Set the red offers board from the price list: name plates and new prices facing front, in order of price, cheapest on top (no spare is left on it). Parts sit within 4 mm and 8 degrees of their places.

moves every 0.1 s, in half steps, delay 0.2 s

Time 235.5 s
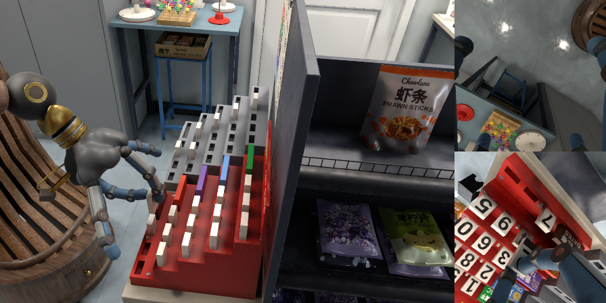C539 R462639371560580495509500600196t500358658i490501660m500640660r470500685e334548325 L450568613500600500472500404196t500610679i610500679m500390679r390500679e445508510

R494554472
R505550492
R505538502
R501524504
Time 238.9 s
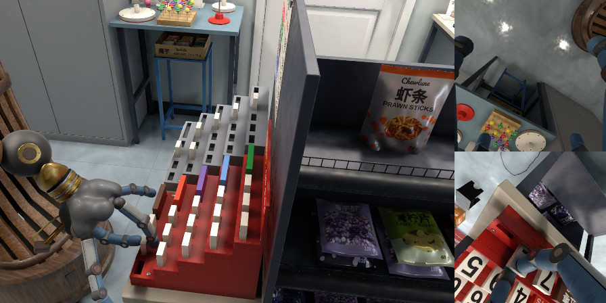C539 R461659364560580495509500600196t500358658i489499661m500640660r466500685e332560327 L450568613500600500472500404196t500610679i610500679m500390679r390500679e445508510

Ri501502500r496500500
Rr496500499
Rr496500499
Rr496500499
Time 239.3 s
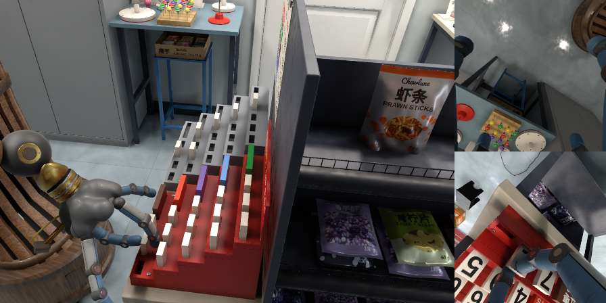C539 R461659364560580495509500600196t500358658i489499660m500640660r462500685e332560327 L450568613500600500472500404196t500610679i610500679m500390679r390500679e445508510

Rr496500499
Rr496500499
Rr496500499
R497496503r496500499
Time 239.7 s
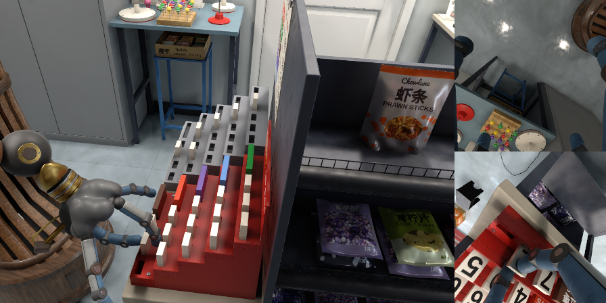C539 R461659364560580495509500600196t500358658i490500660m500640660r457500683e332560327 L450568613500600500472500404196t500610679i610500679m500390679r390500679e445508510

R494488502r496500499
R492476501r498500499
R491458503r500500499
R493446509r501500499
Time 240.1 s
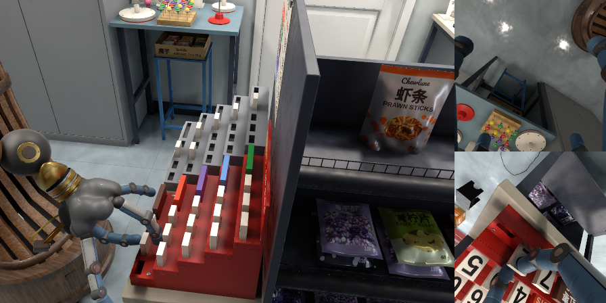C539 R460657363560580494509500600196t500358658i490500660m500640660r452500682e331558326 L450568613500600500472500404196t500610679i610500679m500390679r390500679e445508510

R500442530r502500498
R510448558
R518464583r502500499e552502513
R524480595e565514521
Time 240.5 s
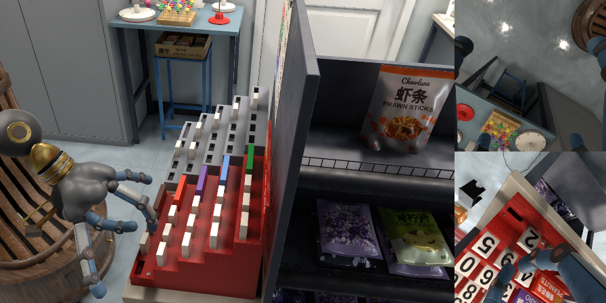C539 R460646368560580495509500600196t500358658i490500660m500640660r454500680e332553325 L450568613500600500472500404196t500610679i610500679m500390679r390500679e445508510

R526486601e572522527
R526486601e574526533
R526486601e575526537
R524486602e576520538
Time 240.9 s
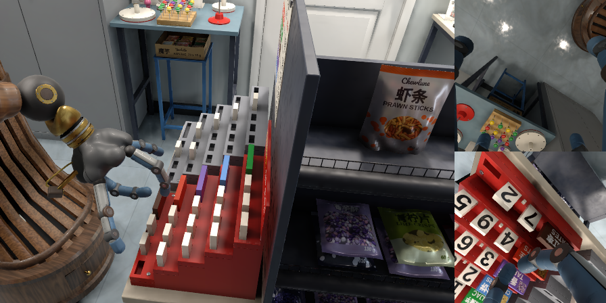C539 R464642385560580495509500600196t500358658i490500660m500640660r455500679e342556329 L450568613500600500472500404196t500610679i610500679m500390679r390500679e445508510

R524486602e578520544
R526486599e579516548
R526486599e579516554
R525492597e574518556
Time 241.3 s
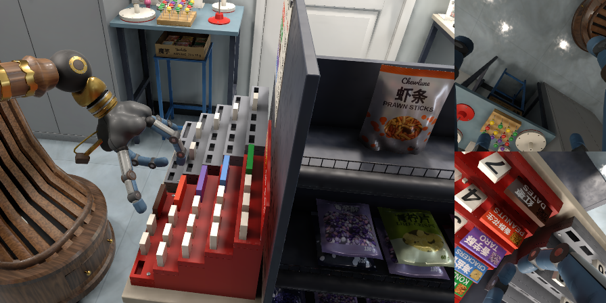C539 R470639407560580495509500600196t500358658i490500660m500640660r455500679e358560337 L450568613500600500472500404196t500610679i610500679m500390679r390500679e445508510

R523512581e560524555
R519534559e542530546
R512546532e522532532
R505548509e504530516
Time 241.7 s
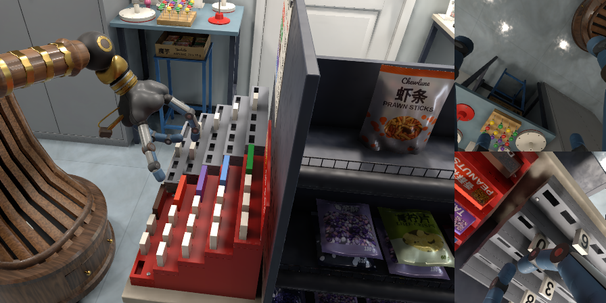C539 R477640429560580494509500600196t500358658i490500660m500640660r455500679e376566351 L450568613500600500472500404196t500610679i610500679m500390679r390500679e445508510

R503538497e499522509
R503524497
R502510499
hold
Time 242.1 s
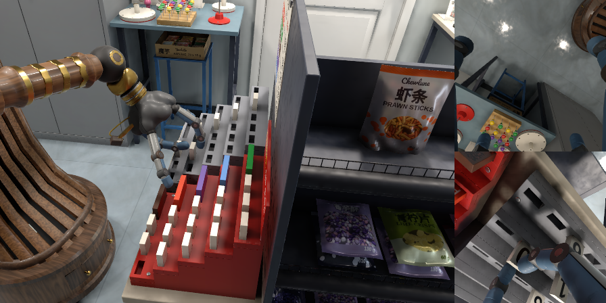C539 R479650431560580494509500600196t500358658i490500660m500640660r455500679e376570353 L450568613500600500472500404196t500610679i610500679m500390679r390500679e444508510

R498498501
hold
hold
hold
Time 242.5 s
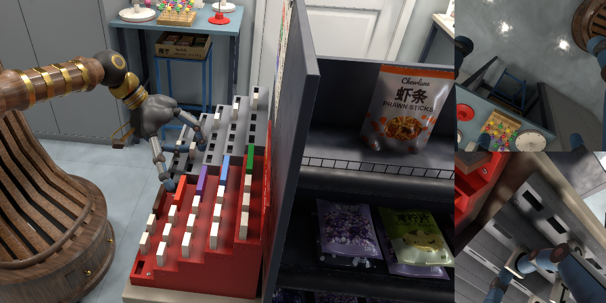C539 R479651431560580494509500600196t500358658i490500660m500640660r455500679e376571353 L450568613500600500472500404196t500610679i610500679m500390679r390500679e444508510

R497498499
hold
R497500499
hold
R497498499
hold
Rr504500501
hold
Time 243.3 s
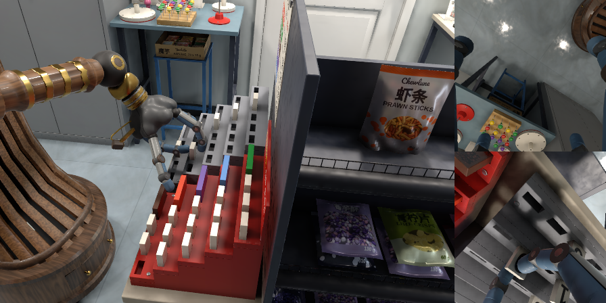C539 R479651431560580494509500600196t500358658i490500660m500640660r455500679e376571353 L450568613500600500472500404196t500610679i610500679m500390679r390500679e444508510

Rr504500501
Rr504500501
Rr504500501
Rr504500501
Rr504500501
